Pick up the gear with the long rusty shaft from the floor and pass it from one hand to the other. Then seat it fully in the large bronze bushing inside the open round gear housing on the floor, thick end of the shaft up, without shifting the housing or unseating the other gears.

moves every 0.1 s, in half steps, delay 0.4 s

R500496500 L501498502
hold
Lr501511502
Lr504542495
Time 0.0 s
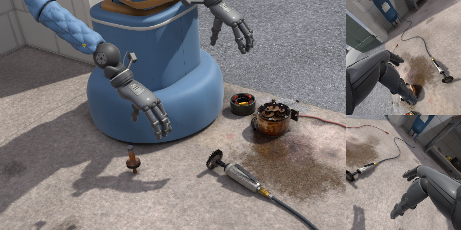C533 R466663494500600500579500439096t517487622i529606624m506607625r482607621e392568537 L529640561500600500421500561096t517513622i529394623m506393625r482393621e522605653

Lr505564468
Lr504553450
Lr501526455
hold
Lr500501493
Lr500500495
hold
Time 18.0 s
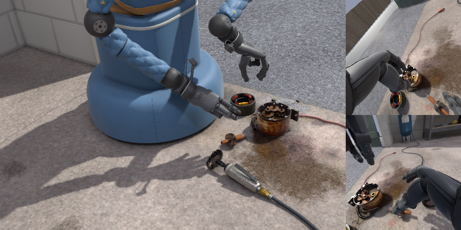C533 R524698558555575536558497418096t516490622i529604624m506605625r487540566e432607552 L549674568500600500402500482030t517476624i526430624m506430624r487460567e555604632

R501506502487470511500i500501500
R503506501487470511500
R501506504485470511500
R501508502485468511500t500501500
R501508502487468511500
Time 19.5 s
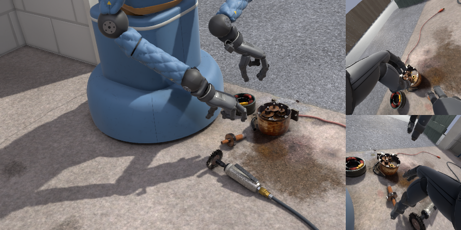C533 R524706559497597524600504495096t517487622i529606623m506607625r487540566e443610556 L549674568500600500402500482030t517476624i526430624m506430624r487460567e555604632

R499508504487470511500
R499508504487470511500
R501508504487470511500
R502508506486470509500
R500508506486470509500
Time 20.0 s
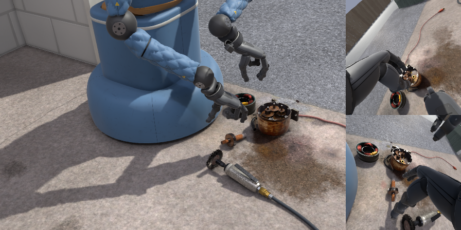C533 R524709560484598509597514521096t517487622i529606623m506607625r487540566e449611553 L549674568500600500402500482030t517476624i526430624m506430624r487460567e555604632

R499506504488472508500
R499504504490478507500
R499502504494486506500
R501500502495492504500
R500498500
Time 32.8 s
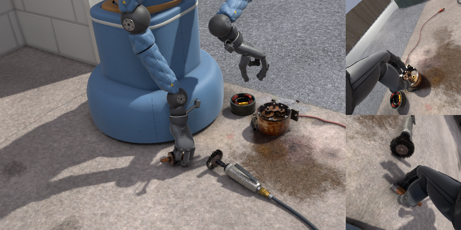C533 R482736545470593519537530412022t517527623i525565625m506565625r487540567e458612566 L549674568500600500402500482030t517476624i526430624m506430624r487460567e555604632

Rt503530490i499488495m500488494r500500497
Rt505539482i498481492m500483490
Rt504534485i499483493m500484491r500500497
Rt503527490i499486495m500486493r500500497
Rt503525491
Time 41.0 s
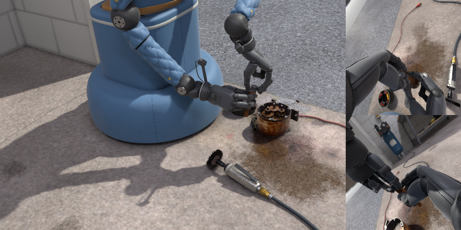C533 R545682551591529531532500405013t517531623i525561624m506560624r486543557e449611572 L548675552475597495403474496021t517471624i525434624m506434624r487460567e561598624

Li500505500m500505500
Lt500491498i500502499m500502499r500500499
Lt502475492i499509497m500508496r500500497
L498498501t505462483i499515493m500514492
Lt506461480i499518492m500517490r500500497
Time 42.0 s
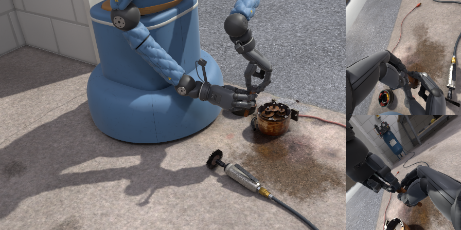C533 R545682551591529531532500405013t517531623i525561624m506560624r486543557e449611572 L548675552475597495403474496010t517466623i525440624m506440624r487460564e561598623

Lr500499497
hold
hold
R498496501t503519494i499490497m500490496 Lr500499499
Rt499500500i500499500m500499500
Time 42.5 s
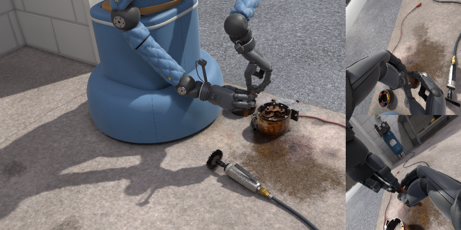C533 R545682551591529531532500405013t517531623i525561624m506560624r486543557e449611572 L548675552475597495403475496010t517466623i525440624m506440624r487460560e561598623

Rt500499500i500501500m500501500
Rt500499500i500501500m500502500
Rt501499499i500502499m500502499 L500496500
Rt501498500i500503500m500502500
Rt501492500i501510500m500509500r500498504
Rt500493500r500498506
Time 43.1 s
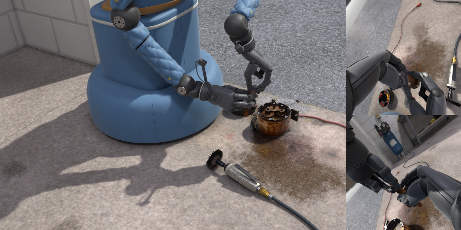C533 R545682551591529531532500405017t516528623i525562624m506562625r486543557e449611572 L548676552475597495403475496010t517466623i525440624m506440624r487458557e561598624

Rt500495500i501506500m500507500r500498507
Rr500499505
R493496498r500499504 L508494504
R479492494 L522496510498502501500
R463488482r500500502 L535500518499506498500
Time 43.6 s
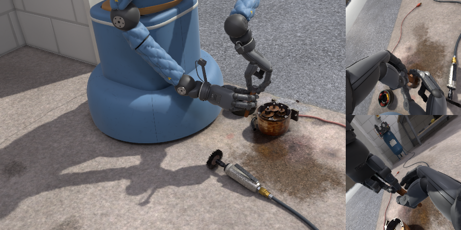C533 R544682551591529531532500405034t517521623i526572624m506571625r487541562e449611572 L548676552475597495403475496010t517466623i525440624m506440624r487458557e561598623

R447486466e457494491 L538500528501514497500
R443486453e456492480 L536502535501524497500
R443490445e460494467 L533504538501530497500
R446492442e464494461 L528506535503534497500
R448494441e468494460 L527508531503534495500
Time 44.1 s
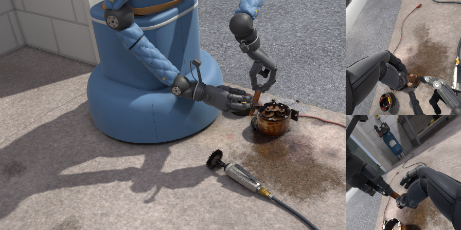C533 R539681548591529531532500405035t517521623i526572624m506572624r487540566e444610571 L553676554476597495403476500010t517466623i525440624m506440624r487458557e564598626

R451494444 L524510528501534496500
R458494453 L521512527501534497500
R468494464 L518510524503534497500
R478496478 L517512522503534495500
R488496487 L517512520503532495500e522486510
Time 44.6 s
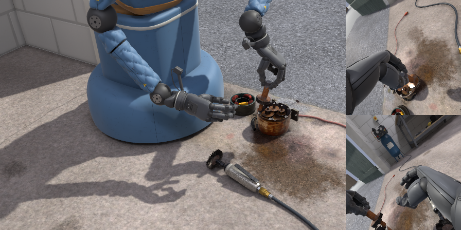C533 R523679532591529531532500405035t517521623i526572624m506572624r487540567e432608563 L562679564479598504406479528010t517466623i525440624m506440624r487458557e574597636

L515512520503532495500
R499496498 L514512519501534496500
L512514519501534497500
L514512517503530497500
L511510513503524497500
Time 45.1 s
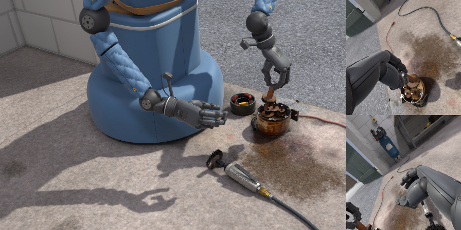C533 R517679525591529531532500405035t517521623i526572624m506572624r487540567e428606557 L567684571487598513421482558010t517466623i525440624m506440624r487458557e582593642

R498498501 L507506510501518497500
L504500505499510498500i498521491m500520489r500499499
L501498504500506500500
hold
hold
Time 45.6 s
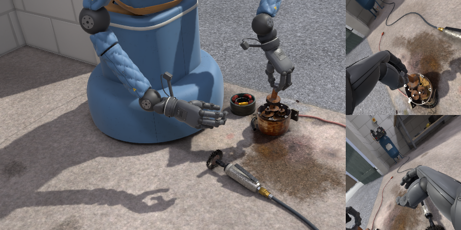C533 R517679525591529531532500405035t517521623i526572624m506572624r487540567e428606557 L571689575493598518437482575010t517466623i525440624m506440624r487458557e585592644

hold
hold
hold
hold
hold
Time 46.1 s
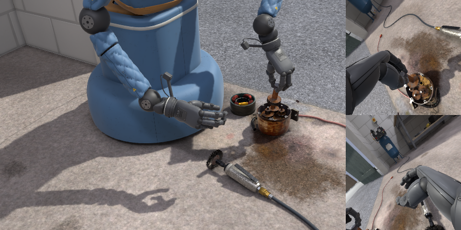C533 R517679525591529531532500405035t517521623i526572624m506572624r487540567e428606557 L571689575494598518440482578010t517466623i525440624m506440624r486457556e585592645

L499492498
hold
Lt507464482
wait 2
L501510502499500498500e494502489
L501524502
L500534500
L500538500
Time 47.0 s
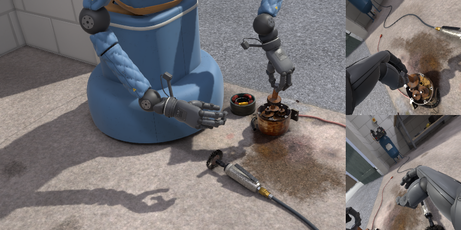C533 R517679525591529531532500405035t517521623i526572624m506572624r487540567e428606557 L571689575494598518440482578010t517466623i525440624m506440624r486457556e585592645

L498528501
L500514500
L500506500
hold
hold
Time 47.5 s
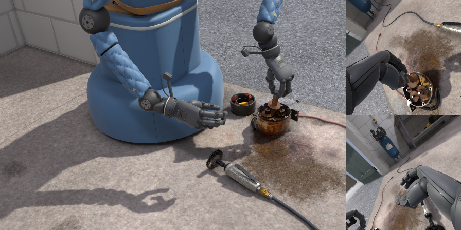C533 R517679525591529531532500405035t517521623i526572624m506572624r487540567e428606557 L571697575495598518440483578010t518466623i525440624m506441624r486457556e581594642

hold
hold
L501498502502500499500t504464482
L501500502503500501500
L500500500
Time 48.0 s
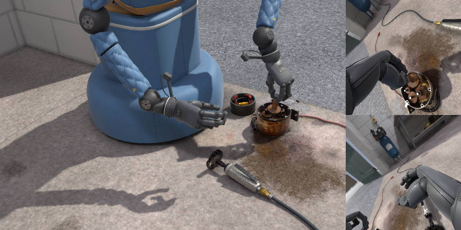C533 R517679525591529531532500405035t517521623i526572624m506572624r487540567e428606557 L571700575495598518440483578010t518466623i525440624m506441624r486457556e579596641

L500498500
L500498500
L500498500
L497498505492500496500
L494496513486500494500
L493496519484500495500
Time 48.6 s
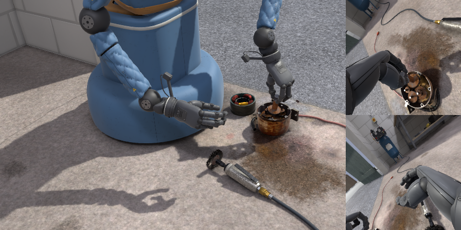C533 R517679525591529531532500405035t517521623i526572624m506572624r487540567e428606557 L571701575494598519440482578010t517466623i525440624m506441624r486457556e578596641

L493498519483500493500e498508532
L492500519483500493500
L492502519484500495500
L494506514491500497500
L498512507
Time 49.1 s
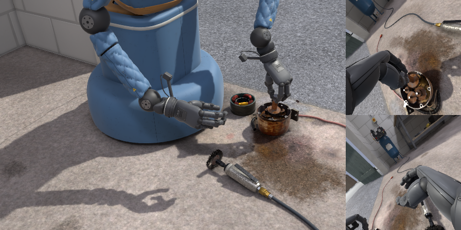C533 R517679525591529531532500405035t517521623i526572624m506572624r487540567e428606557 L571701577498599511439490579010t517466623i525440624m506441624r486457556e577598646

L499514503
L499514503
L501514502
L501514502
L500512500
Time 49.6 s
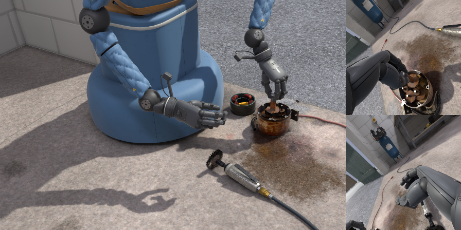C533 R517679525591529531532500405035t517521623i526572624m506572624r487540567e428606557 L569703580502600499439502580010t517466623i525440624m506441624r486457556e575600652

L498510501
hold
L501500502
hold
hold
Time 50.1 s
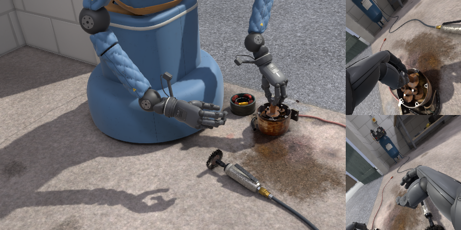C533 R517679525591529531532500405035t517521623i526572624m506572624r487540567e428606557 L569707580502600500439501579010t517466623i525440624m506441624r486457556e572602650

Lt502481493i499511496m500510495
Lt500501500i500501500m500501500
Li500499500m500499500
L501500502t500501500i500498500m500498500
Lt500501500i500498500m500497500
Lt500502500i500497500m500497500
Lt500508500i501491500m500491500r500502504
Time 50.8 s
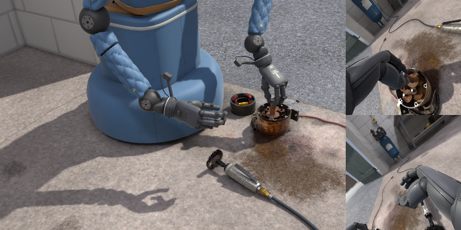C533 R517679525591529531532500405035t517521623i526572624m506572624r487540567e428606557 L569708580502600500439501580012t517468623i525439625m506440624r486457556e571602650

Lt500510500i501489500m500490500r500503506
Lt500508500i501493500r500502507
Lt500504500r500501506
Lr500500505
hold
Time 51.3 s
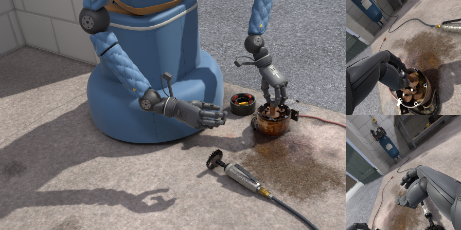C533 R517679525591529531532500405035t517521623i526572624m506572624r487540567e428606557 L569708581502600500439501580024t517473624i525432625m506433624r487458558e571602650

L500486500
L500470500
L501444504t500499500e540478521
L501418510e557466532
L502404520e560462544
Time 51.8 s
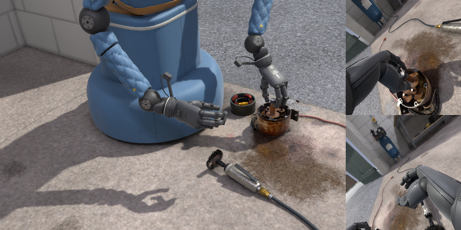C533 R517679525591529531532500405035t517521623i526572624m506572624r487540567e428606557 L569707580502600500439501580035t517479624i526427625m506428624r487460566e572602650

L501404535e555460554
L501416537e543464549
L501438529e530472535
L500462519
L501480510
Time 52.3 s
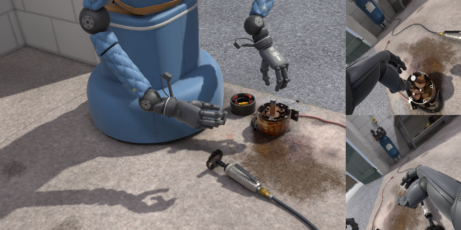C533 R517679525591529531532500405035t517521623i526572624m506572624r487540567e428606557 L570689584502600500439502579035t517479624i526427625m506428624r487460566e583595657

hold
L501496502
hold
hold
hold
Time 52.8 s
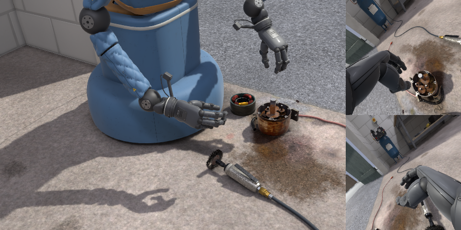C533 R517679525591529531532500405035t517521623i526572624m506572624r487540567e428606557 L570677589502600500439501580035t517478624i526427625m506428624r487460566e590589666

hold
hold
L498500501
hold
hold
L500498500
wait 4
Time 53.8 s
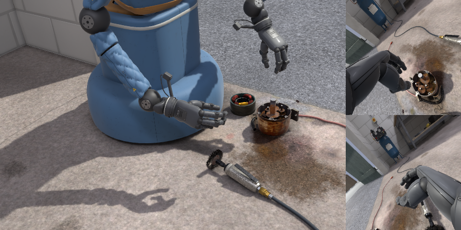C533 R517679525591529531532500405035t517521623i526572624m506572624r487540567e428606557 L570677589502600500439501580035t517478624i526427625m506428624r487460566e590589667

hold
hold
hold
hold
hold
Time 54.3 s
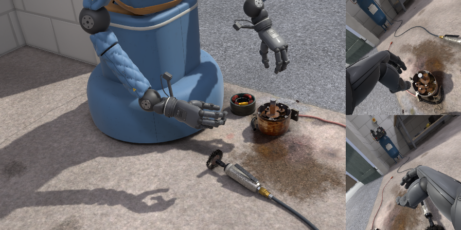C533 R517679525591529531532500405035t517521623i526572624m506572624r487540567e428606557 L570677589502600500439501580035t517478624i526427625m506428624r487460566e590589667

done
